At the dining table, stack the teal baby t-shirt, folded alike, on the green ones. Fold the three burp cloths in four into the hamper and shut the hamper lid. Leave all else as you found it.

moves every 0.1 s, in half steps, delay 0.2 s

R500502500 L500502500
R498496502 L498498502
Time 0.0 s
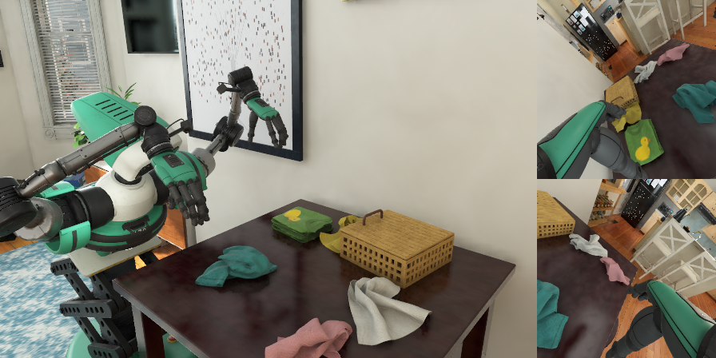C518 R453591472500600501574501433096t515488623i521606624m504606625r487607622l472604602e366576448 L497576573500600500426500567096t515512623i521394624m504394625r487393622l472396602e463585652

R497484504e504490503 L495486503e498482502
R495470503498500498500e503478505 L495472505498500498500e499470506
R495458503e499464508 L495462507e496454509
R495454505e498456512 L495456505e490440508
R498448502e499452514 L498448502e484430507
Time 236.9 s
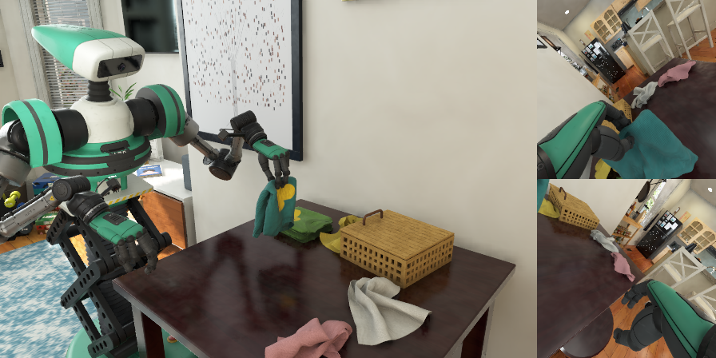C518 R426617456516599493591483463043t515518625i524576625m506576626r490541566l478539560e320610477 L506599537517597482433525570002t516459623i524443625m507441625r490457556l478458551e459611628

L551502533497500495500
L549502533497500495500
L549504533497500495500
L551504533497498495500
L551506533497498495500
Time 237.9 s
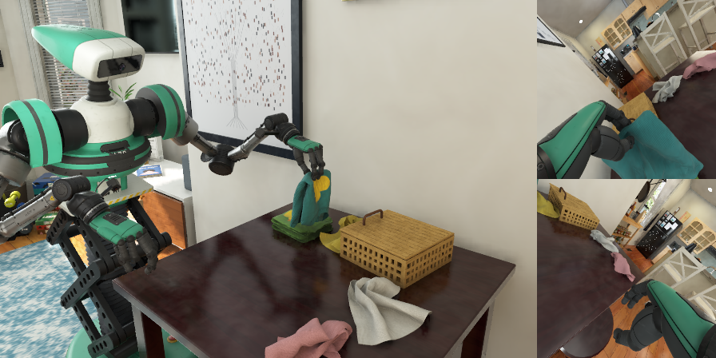C518 R426617456516599493591483463043t515518625i524576625m506576626r490541566l478539560e320610477 L535600556524594474435535568002t516459623i524443625m507441626r490457556l478458551e458608636

L512502510
L504502503
hold
hold
hold
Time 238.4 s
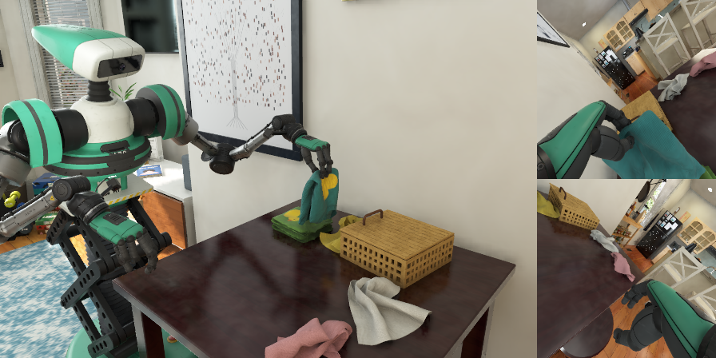C518 R426617456516599493591483463043t515518625i524576625m506576626r490541566l478539560e320610477 L541600559526593473436537567002t516459623i524443625m507441626r490457556l478458551e458608636

hold
hold
hold
hold
hold
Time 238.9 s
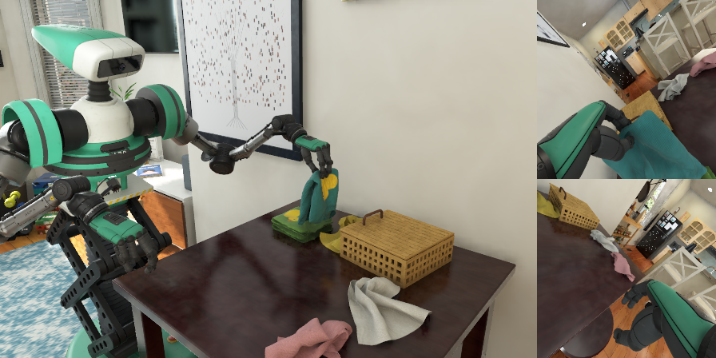C518 R426617456516599493591483463043t515518625i524576625m506576626r490541566l478539560e320610477 L540600559526593473436537567002t516459623i524443625m507441626r490457556l478458551e458608636

hold
hold
hold
hold
hold
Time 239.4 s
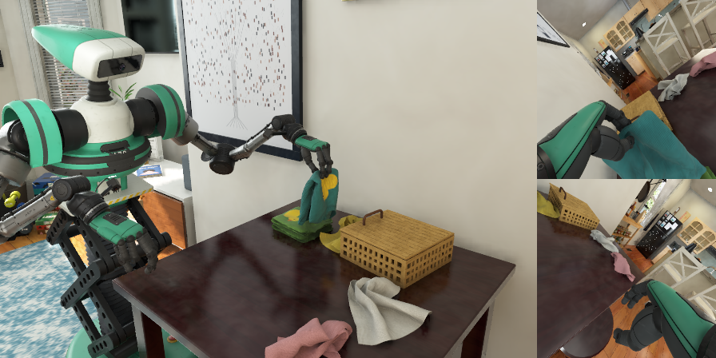C518 R426617456516599493591483463043t515518625i524576625m506576626r490541566l478539560e320610477 L540600559526593473436537567002t516459623i524443625m507441626r490457556l478458551e458608636

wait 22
L507504493498500500500
L513506486
L517508483498500498500
L517510483496500497500
L512516488494500497500
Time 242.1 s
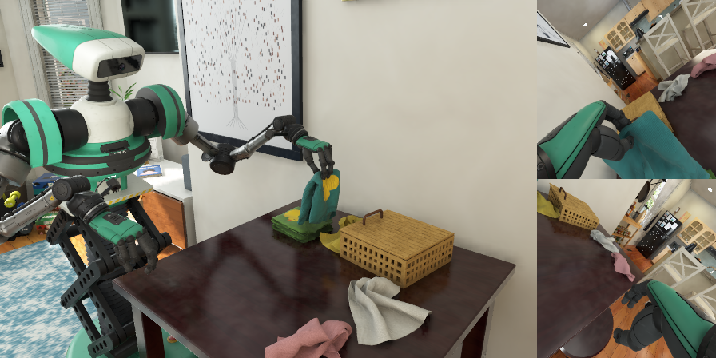C518 R426617456516599493591483463043t515518625i524576625m506576626r490541566l478539560e320610477 L542601558526593472436538567002t516459623i524443625m507441626r490457556l478458551e459608635

L505518495495500495500
L495522505495498493500
L485526516493498493500
L480526521493500493500
L480522523493500493500
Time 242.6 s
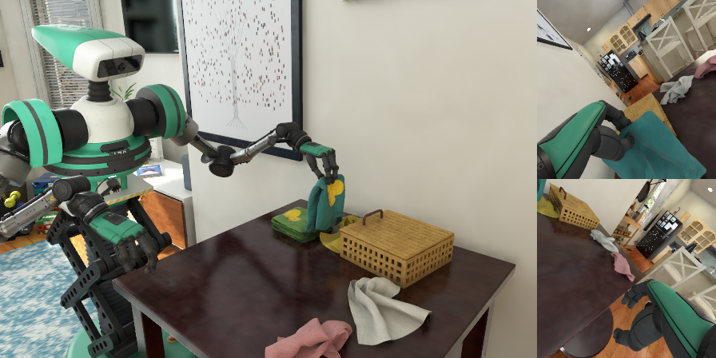C518 R426617456516599493591483463043t515518625i524576625m506576626r490541566l478539560e320610477 L544604555530590469437543565002t516459623i524443625m507441626r490457556l478458551e457610634

L480520523493500493500
L478518522493500495500
L478518522493500495500
L478516522495500495500
L478516522495500493500t501485494
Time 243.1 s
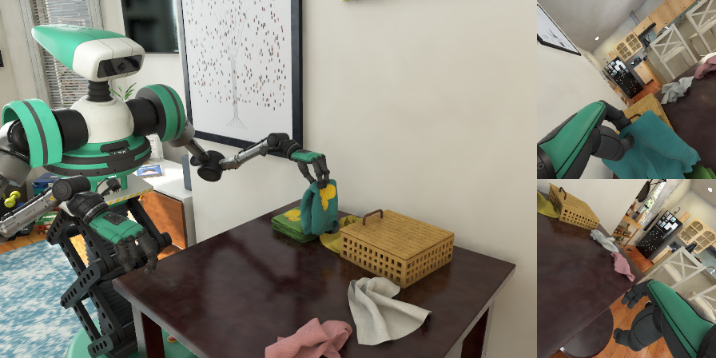C518 R426617456516599493591483463043t515518625i524576625m506576626r490541566l478539560e320610477 L540609560535586464440551562002t516459623i524443625m507441626r490457556l478458551e445616639

L480518523493500493500
L480520521493500495500e460510507
L482520521495500495500e462508505
L480522519495500495500
L480524519495500495500
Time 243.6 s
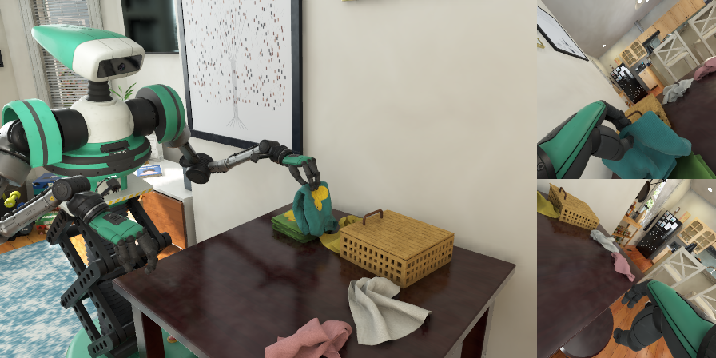C518 R426617456516599493591483463043t515518625i524576625m506576626r490541566l478539560e320610477 L533614567540581458443558558002t516459623i524443625m507441626r490457556l478458551e433619642

L482526519495500495500
L484526520495500495500
L483524517495500495500
L483526517495500495500
L482526519495500495500
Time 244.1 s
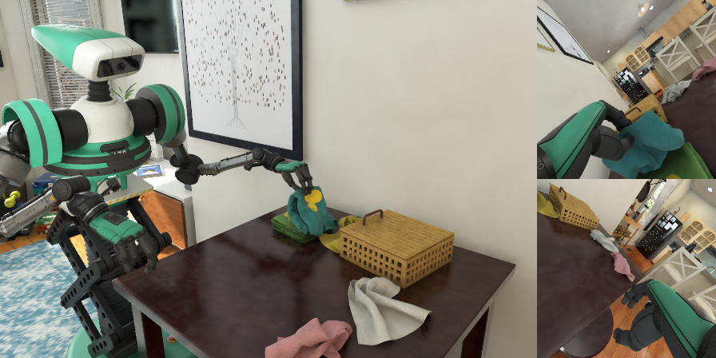C518 R426617456516599493591483463043t515518625i524576625m506576626r490541566l478539560e320610477 L528619572544577454446564555002t516458623i524443625m507441626r490457556l478458551e422619645

L482526519495500495500
L483526517495500495500
L485526518494500497500
L485524516496502497500
L487522514497500495500
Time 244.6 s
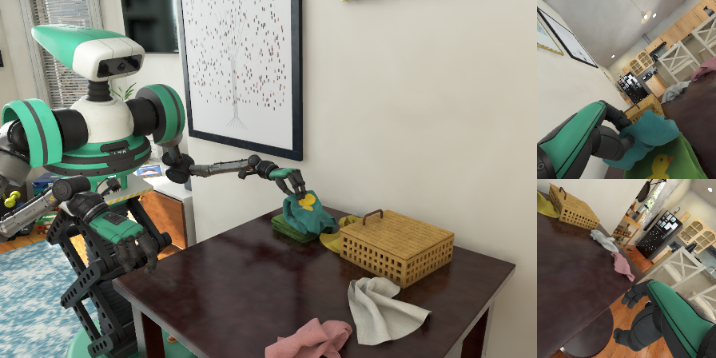C518 R426617456516599493591483463043t515518625i524576625m506576626r490541566l478539560e320610477 L524625576548573451449569552002t516458623i524443625m507441626r490457556l478458551e413619646

L490518512
L490514508498500498500
L495510505
hold
hold
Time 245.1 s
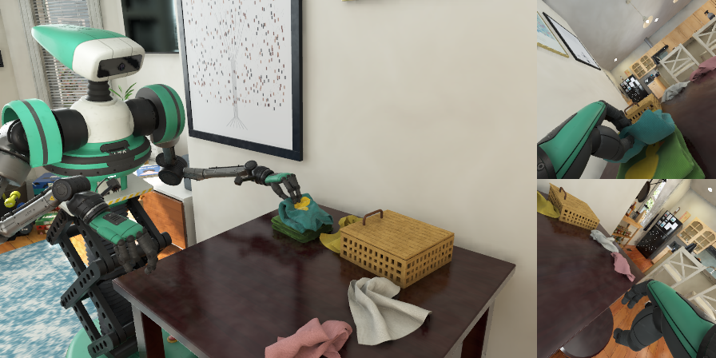C518 R426617456516599493591483463043t515518625i524576625m506576626r490541566l478539560e320610477 L520630580550569448452572550002t516458623i524443625m507441626r490457556l478458551e407620644

hold
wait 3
L497504504498500500500
L495506507496500497500
L490510510495502495500
L488512512493502493500e481504491
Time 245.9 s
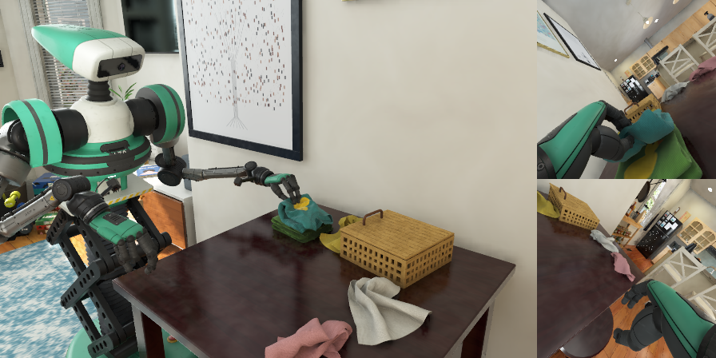C518 R426617456516599493591483463043t515518625i524576625m506576626r490541566l478539560e320610477 L520631580550569448452572550002t516458623i524443625m507441626r490457556l478458551e406620643

L488512512493500493500e481502493
L487514514493500495500e482502489
L487514514491500492500e482506478
L489514514491500492500e483510472
L490516512491500492500e485510471
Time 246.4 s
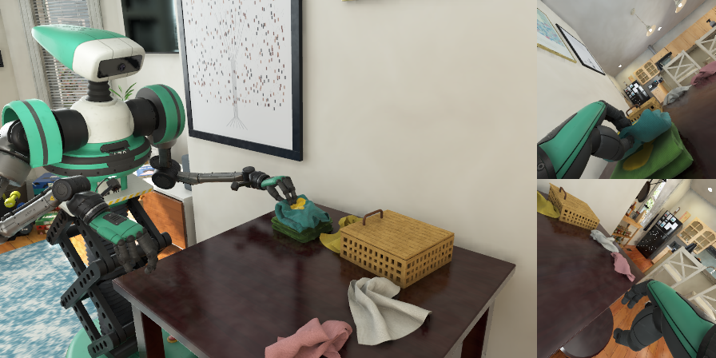C518 R426617456516599493591483463043t515518625i524576625m506576626r490541566l478539560e320610477 L517633583553563444457578546002t516458623i524443625m507441626r490457556l478458551e401622639

L490514510491500492500
L490514508493500495500
L493510507497500495500e494500497
L497506504498500498500e499498508
hold
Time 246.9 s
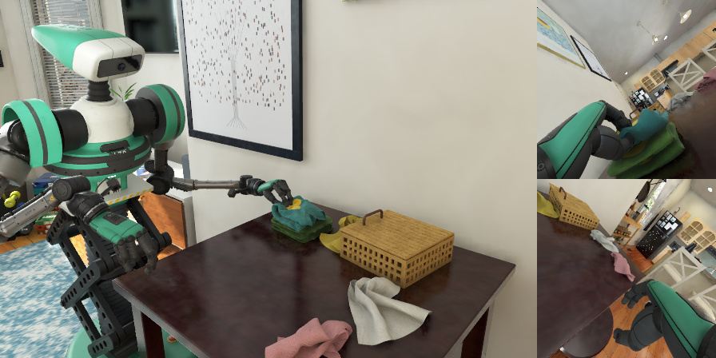C518 R426617456516599493591483463043t515518625i524576625m506576626r490541566l478539560e320610477 L515636586558554439462584539001t516458623i524443625m507441626r490457556l478458551e397624631

hold
hold
hold
L503504496
L505504493e506496513
L505504493e509494520
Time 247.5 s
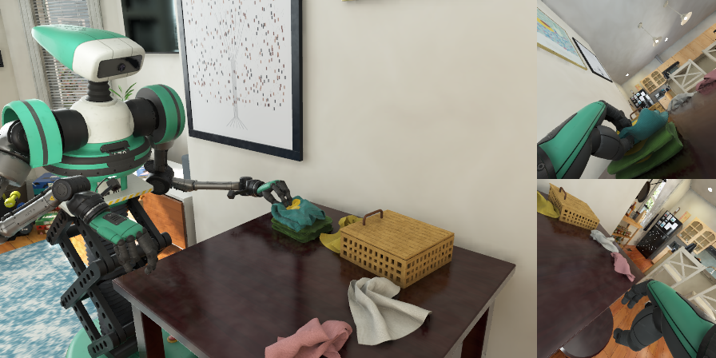C518 R426617456516599493591483463043t515518625i524576625m506576626r490541566l478539560e320610477 L514636586558553438463585538001t516458623i524443625m507441626r490457556l478458551e397624632

L505504493e507494518
L503504494
L500504498
hold
hold
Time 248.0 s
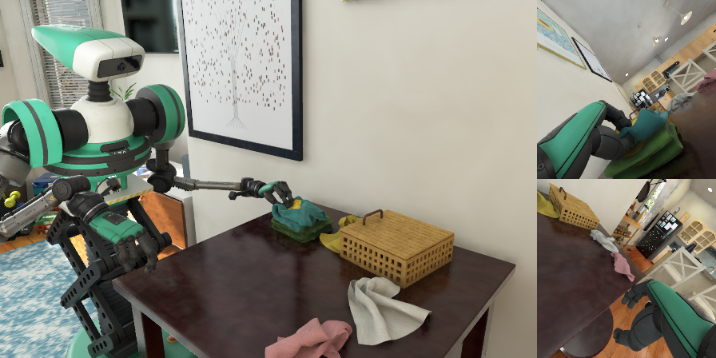C518 R426617456516599493591483463043t515518625i524576625m506576626r490541566l478539560e320610477 L515637585558553438463585538001t516458623i524443625m507441626r490457556l478458551e398624635

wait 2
L500502500t501489496i498506497m499508496r500500501l500500501e502496511
L500500500t500503500i499497499m500499498r500501504l501502503e503492517
Lt499516501i500488500m500490499r500502508l501503505e503492519
L502500500t499520502i500486501m500488500r500501505l501501504
L502498500t499520502i500489501m500489501l500500503
Lm500495500r500500502l500500502
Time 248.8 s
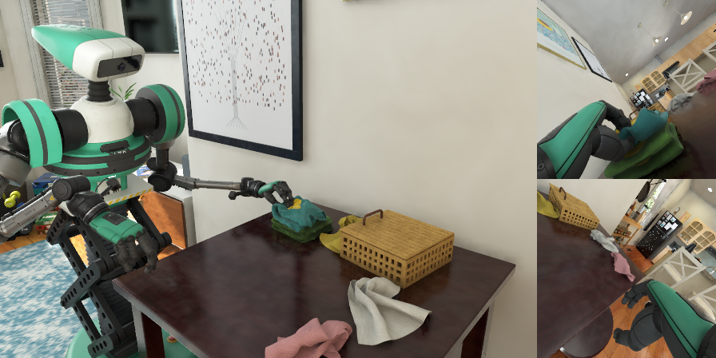C518 R426617456516599493591483463043t515518625i524576625m506576626r490541566l478539560e320610477 L515636585558553438463585538010t516463623i523438625m506437624r490459560l478460554e399623637

L500502500t499512501
Lt499511500r500500502l501500502
L502502500r500500502
Ll501500502
L502502502r500501501
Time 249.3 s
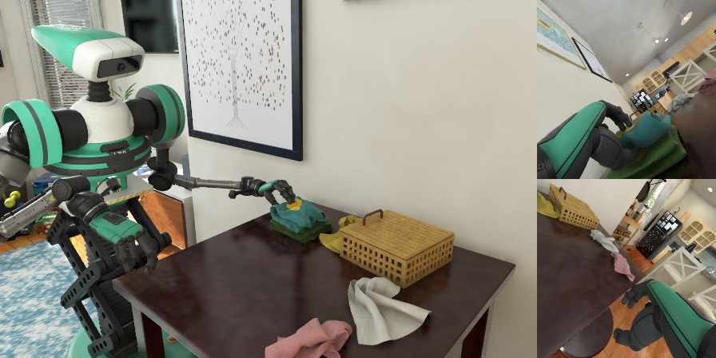C518 R426617456516599493591483463043t515518625i524576625m506576626r490541566l478539560e320610477 L516635584558553438463585538035t515478624i523427626m506427625r490459564l478461557e399623637

Lt500498500i500503499m500501500
Lt501490499i500506499m500504499r500500498l500500498
Lt501483497i499508498m500507498r500500497
L500502500t501484497i499507499m500507499r500500497l501500497
Lt500493499m500504500r500500497l501499497
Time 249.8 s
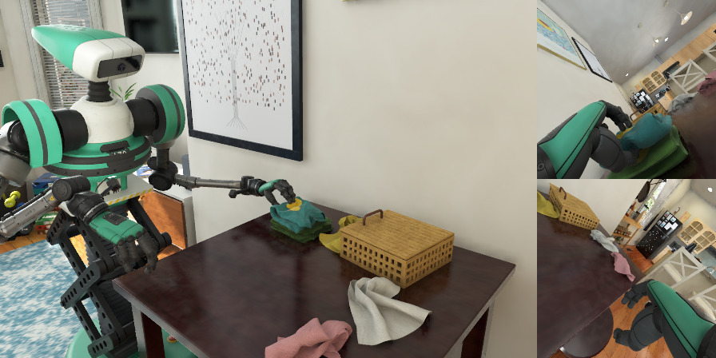C518 R426617456516599493591483463043t515518625i524576625m506576626r490541566l478539560e320610477 L516635585558553438463585538037t515480624i523429625m506428625r490460566l479461559e399622638

Lt500500501m500501501r500500497
Lt499503502i501500501r500500497l500500498
Lt499504502r500500497l500500498
L495502505i501500501r500499498l500499498e496492511
L488502510i500501500m500501500r500499500l500499500
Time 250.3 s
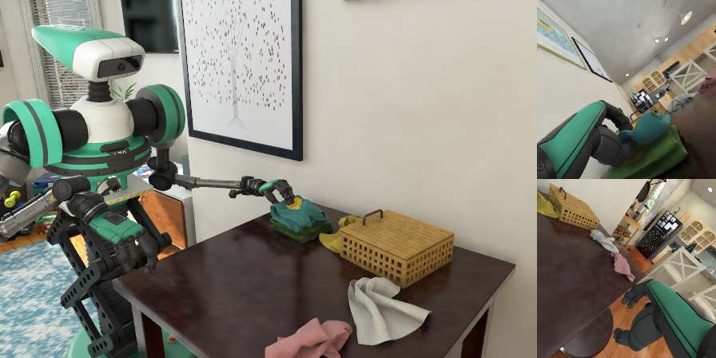C518 R426617456516599493591483463043t515518625i524576625m506576626r490541566l478539560e320610477 L516635585558553438463585538016t516467623i523437624m506435624r490460561l479460555e399622638

L483502517r500499502l500500502
L478500520m500501501r500500503
L476498522t500501500l501501502
L473496524r500500502l501501502
L475494524r500500502
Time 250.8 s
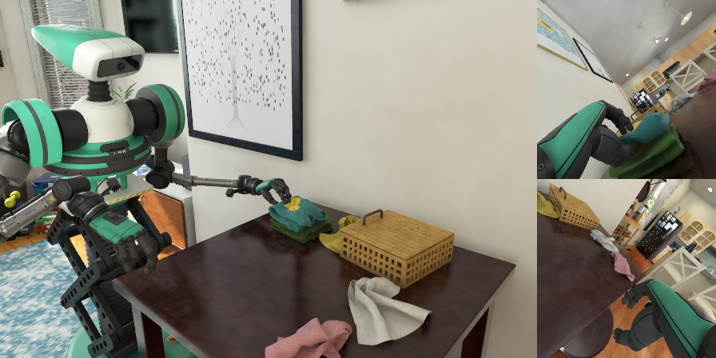C518 R426617456516599493591483463043t515518625i524576625m506576626r490541566l478539560e320610477 L512635588558553439463585538018t515470624i523437625m506436625r490459561l478460555e395621639

L478490518502502500500t500503500i500495500m500497500r500501503l500501503
L485484514505502505500t500508500i500490500m500492500r500500502l500500502
L493484505507502505500r500500502l500500502
hold
hold
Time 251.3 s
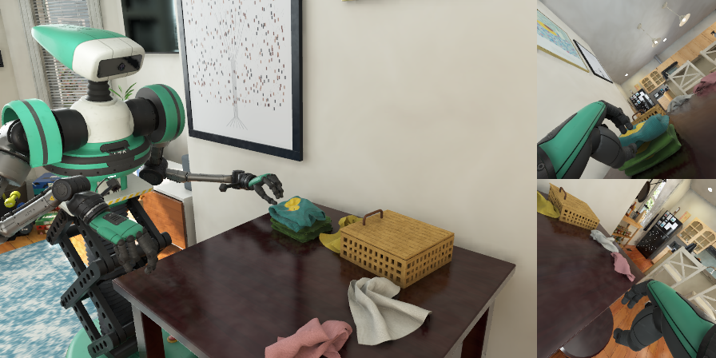C518 R426617456516599493591483463043t515518625i524576625m506576626r490541566l478539560e320610477 L506632593557555439462583540026t515474624i523433625m506432625r490460565l479461558e389617642

L500502500
Lt509496501i501492501m500497501r500500501
Lt535479496i502475499m500484504r500502510l500500502
Lt550459482i503447486m500455500r497482543l498497522
Lt541443464i502446478m498438487r493433551l489467544
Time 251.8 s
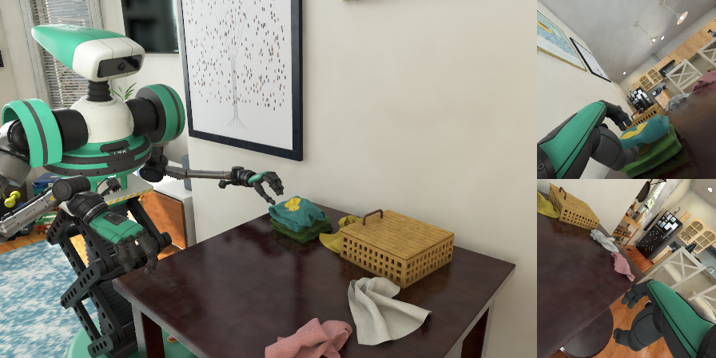C518 R426617456516599493591483463043t515518625i524576625m506576626r490541566l478539560e320610477 L506631593556557440461582542036t517478624i524426625m506427626r490460566l479461559e389616644

Lt508439456i501460475m498441474r493400520l484429531
Lt489456466i500482485r495417487l483427504
Lt491479482i500491491l490455486
Lt493492493m500495495r500488488l498484489
Lt495497499l499493494
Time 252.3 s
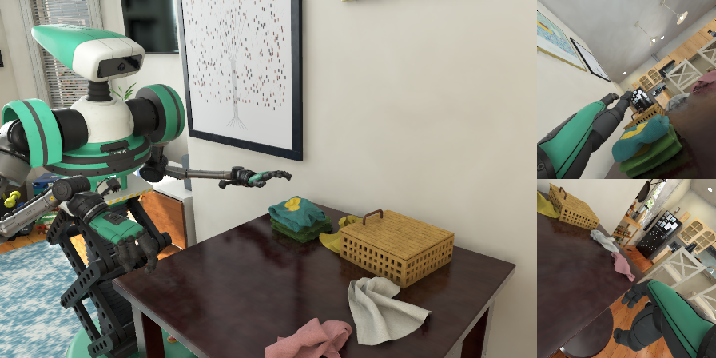C518 R426617456516599493591483463043t515518625i524576625m506576626r490541566l478539560e320610477 L506630593556557440461582542031t561400576i527359600m505350605r482362604l462390596e389616644

L503502496504500503500t495499501r500498498l499495494
L508504491507500505500l499496496e514480535
L513506484510500510500e529470556
L518510479516500515500e543460569
L518514477517500517500
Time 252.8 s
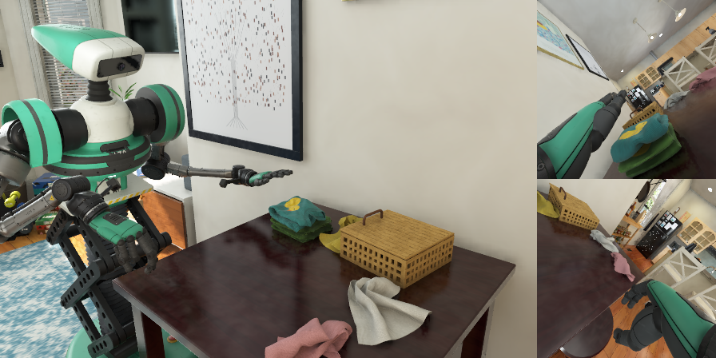C518 R426617456516599493591483463043t515518625i524576625m506576626r490541566l478539560e320610477 L507631592554561442459579545030t555396574i527356597m505347602r482355597l460377585e391614647

L518514477516500515500
L520520477514500513500t500499500
L520526477514500513500
L520534479514500513500
L518538481512500512500
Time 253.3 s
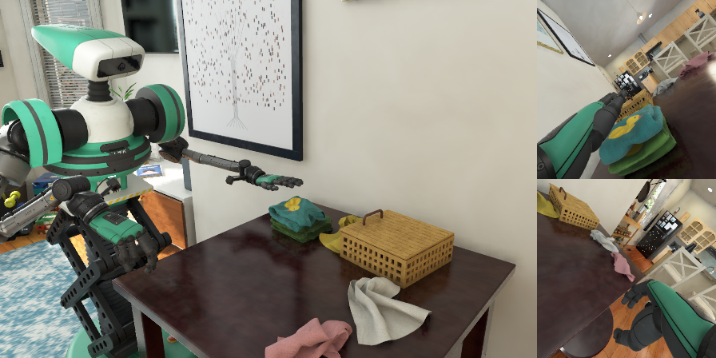C518 R426617456516599493591483463043t515518625i524576625m506576626r490541566l478539560e320610477 L512636586544576452448565556030t556396575i527356597m505347602r482355597l460377585e406603664

L515534484510500510500
L510526490509500506500t501500500
L507516495
Lt501500500
Lt497499500
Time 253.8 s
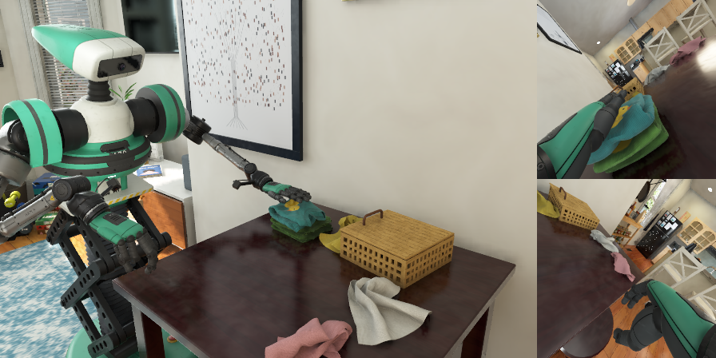C518 R426617456516599493591483463043t515518625i524576625m506576626r490541566l478539560e320610477 L516644582537584460443554562030t556396574i527356597m505347602r482355597l460377585e429586672

Lt498499500
Lt501500500
L500506500t501500500
L500512500t501501500
L500514500t501501500
L500514502500500502500t499500500
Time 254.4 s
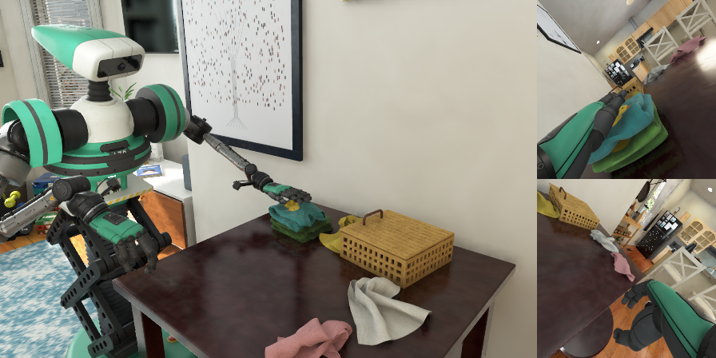C518 R426617456516599493591483463043t515518625i524576625m506576626r490541566l478539560e320610477 L516644582537584460443554562030t556396574i527356597m505347602r482355597l460377585e430586672

L500514502t498499500
L500516502
L500514502
L500514500
L500514500
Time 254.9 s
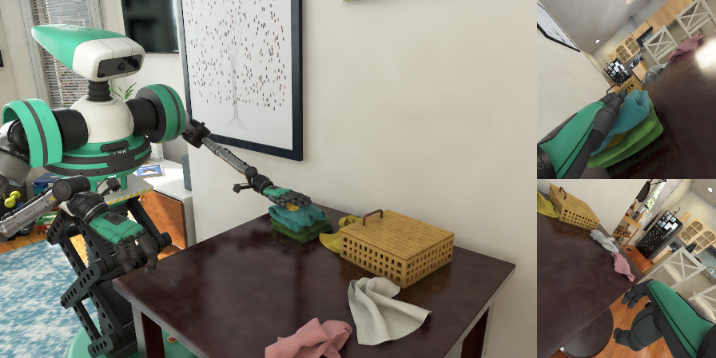C518 R426617456516599493591483463043t515518625i524576625m506576626r490541566l478539560e320610477 L516647582537584460443554562030t555396574i527356597m505347602r482355597l460377585e428590670

L502514502
L502516502
L500514500
L500514500
L500514502
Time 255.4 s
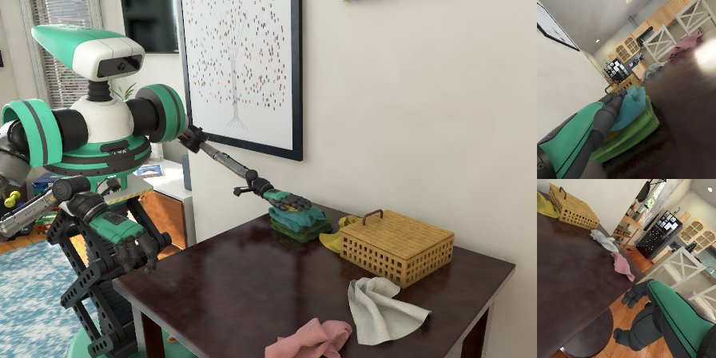C518 R426617456516599493591483463043t515518625i524576625m506576626r490541566l478539560e320610477 L516650582537584460443554562030t556396574i527356597m505347602r482355597l460377585e425595668

L500514502
L500514502
L502514500
L500516500
L500518502
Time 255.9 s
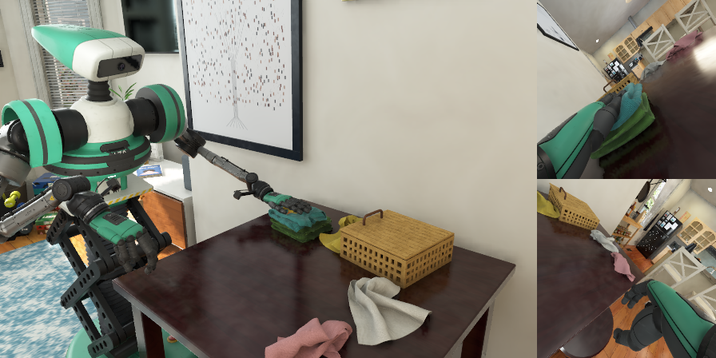C518 R426617456516599493591483463043t515518625i524576625m506576626r490541566l478539560e320610477 L516653582537584460443554562030t556396574i527356597m505346602r482355597l460377585e423599666

L500520502
L500504500500500500500l500501500
Lm499501500
L502506500
hold
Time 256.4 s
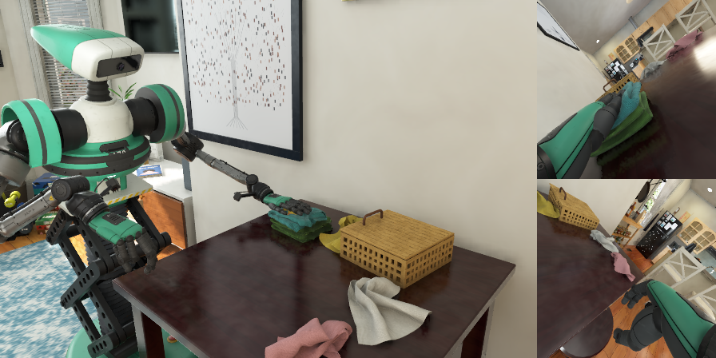C518 R426617456516598493591483463043t515518625i524576625m506576626r490541566l478539560e320610477 L516654582537584460443555561029t555396574i527356596m505346602r482355597l460377585e422602664

hold
Lt500500501r500500501
Lm500500501
L500506502e500498502
Lt501501501r500500499e489510494
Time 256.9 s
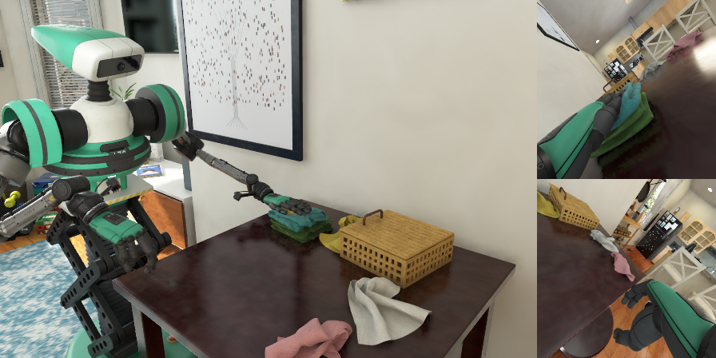C518 R426617456516599493591483463043t515518625i524576625m506576626r490541566l478539560e320610477 L516654582537584460443555561029t555396574i527356596m504347601r482355597l460378585e422602664

Lt500501501l500500501e480522484
L502506502m501500500r500499498e474528477
L500496502r500499498e479522482
L500482502502500500500r500499498e490500500
L502464502r500498496
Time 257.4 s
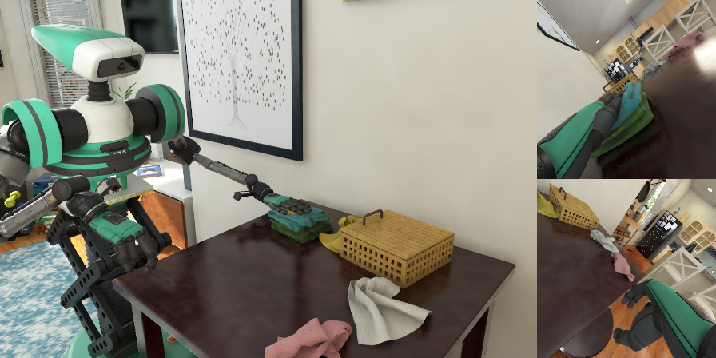C518 R426617456516599493591483463043t515518625i524576625m506576626r490541566l478539560e320610477 L516654582537584460443555561030t555396575i527356596m504347602r482356599l460377585e417606661

L502448500t500499500r500497496
L507440497504502503500r500497497l500500499
L516430489509502508500
L526432480512502512500t501500499r500498497
L537440472514502513500t500500499r500498498
